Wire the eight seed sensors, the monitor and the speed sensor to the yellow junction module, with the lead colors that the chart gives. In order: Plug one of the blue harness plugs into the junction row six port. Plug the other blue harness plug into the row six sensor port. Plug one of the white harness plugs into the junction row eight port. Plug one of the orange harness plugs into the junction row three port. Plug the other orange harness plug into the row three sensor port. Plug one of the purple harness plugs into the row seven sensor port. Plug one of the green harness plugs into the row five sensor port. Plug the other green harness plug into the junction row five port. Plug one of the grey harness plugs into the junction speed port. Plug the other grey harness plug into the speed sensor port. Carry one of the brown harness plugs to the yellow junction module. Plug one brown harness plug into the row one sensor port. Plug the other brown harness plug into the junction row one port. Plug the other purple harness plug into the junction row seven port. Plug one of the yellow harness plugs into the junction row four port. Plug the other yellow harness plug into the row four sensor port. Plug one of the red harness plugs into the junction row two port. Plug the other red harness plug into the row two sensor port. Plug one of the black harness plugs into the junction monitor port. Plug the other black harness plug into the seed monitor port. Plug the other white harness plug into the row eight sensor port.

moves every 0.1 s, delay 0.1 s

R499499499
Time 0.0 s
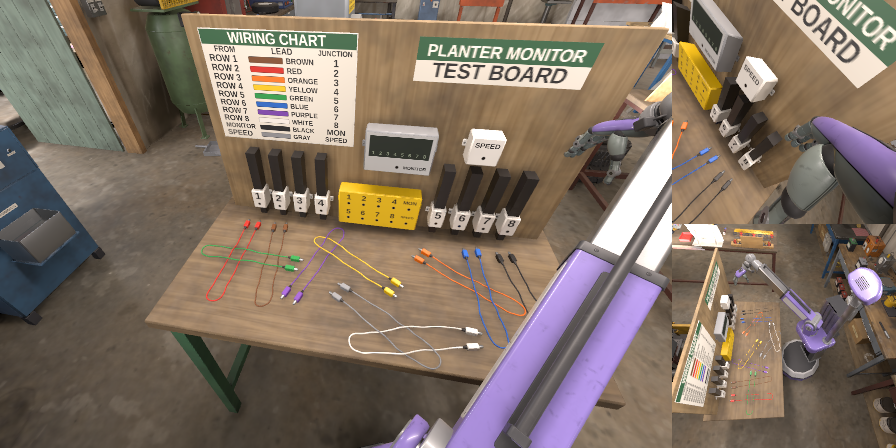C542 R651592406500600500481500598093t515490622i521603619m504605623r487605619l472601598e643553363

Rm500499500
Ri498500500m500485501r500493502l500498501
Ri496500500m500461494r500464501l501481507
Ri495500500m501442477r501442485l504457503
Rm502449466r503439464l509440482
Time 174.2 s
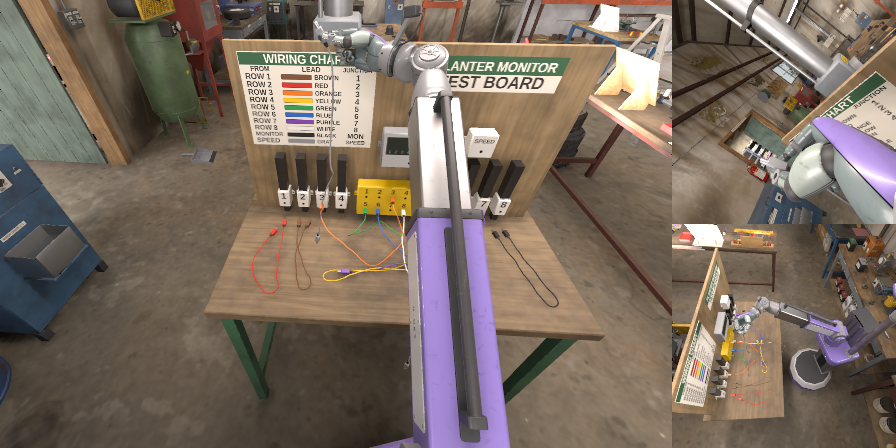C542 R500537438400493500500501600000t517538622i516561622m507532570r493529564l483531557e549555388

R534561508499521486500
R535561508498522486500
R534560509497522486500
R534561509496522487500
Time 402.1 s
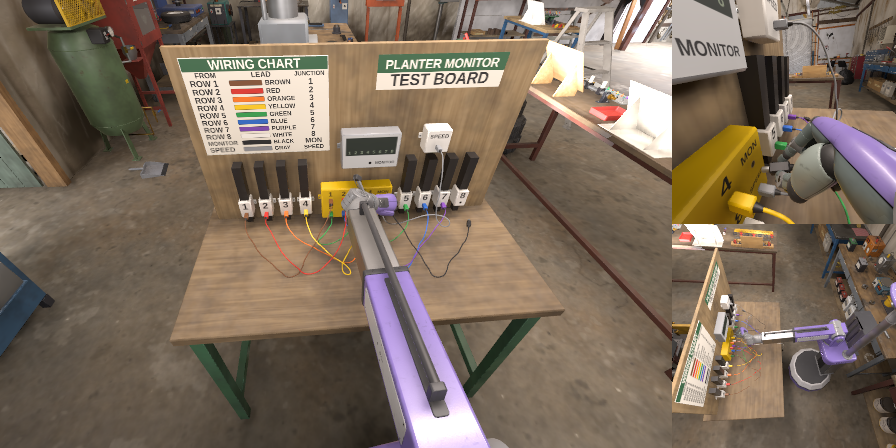C542 R549676476507573568600490500000t509539621i517561622m507533570r492529563l483531556e522641414

R501498500500500500500t511528485i504472488m500499499
Rt511520491i503480494l501500500
Rt510517493i501483495
Rl501500501
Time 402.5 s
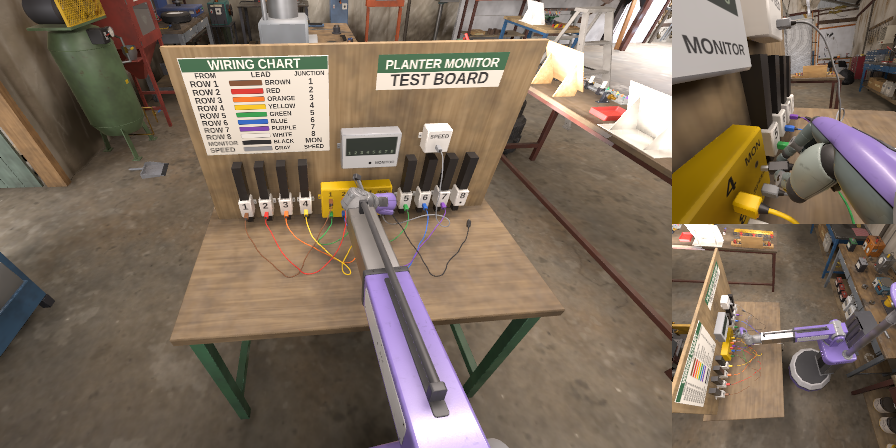C542 R549675476507573568600490500000t512538622i519561622m507532569r492529563l483531556e522641414

R501499499i500483495
hold
R502499498
Rt502520491i503485495
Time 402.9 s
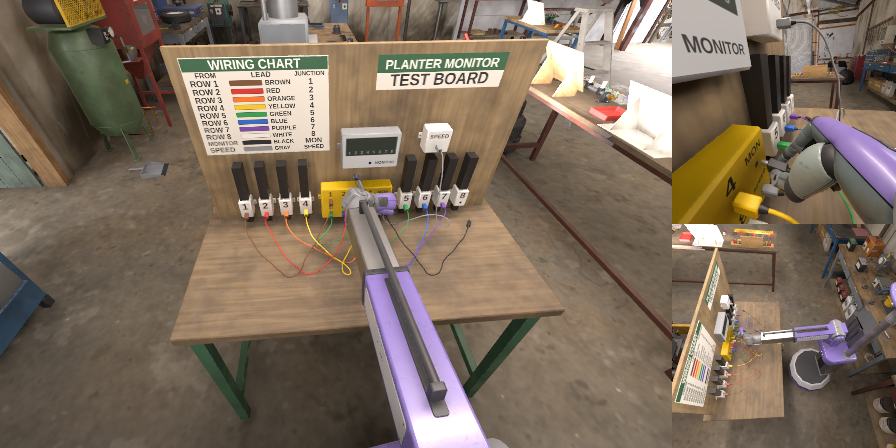C542 R549676476507573568600490500000t517536622i516560622m507532569r492529563l483531556e522641414

hold
Rt501519492i503484495
hold
hold
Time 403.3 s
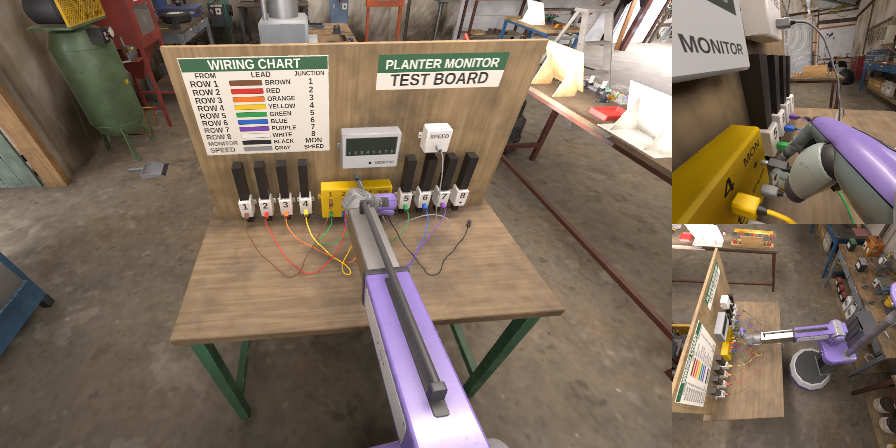C542 R550676476507573568600490500000t516538622i517562622m507532569r492529563l483531556e522641414

hold
hold
Rt502517493i502481495
hold
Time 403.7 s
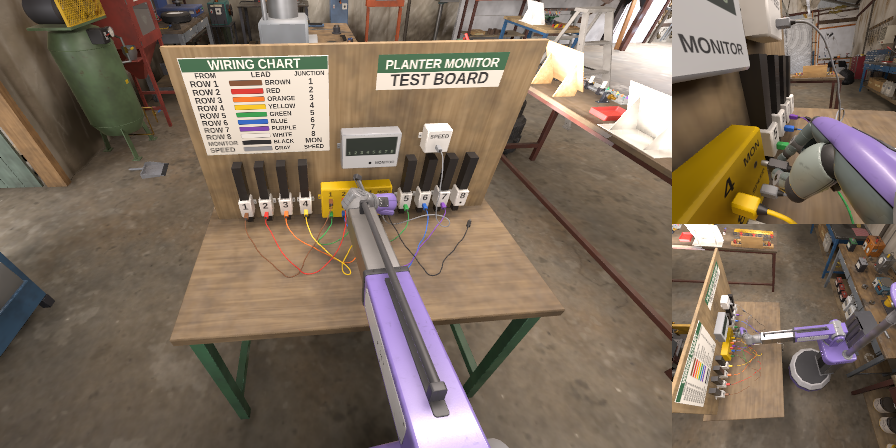C542 R550676476507573568600490500000t515538622i517562622m507532569r492529563l483531556e522641414

R499499500499500500500
R497500501498500500500
R497499502
R499499503
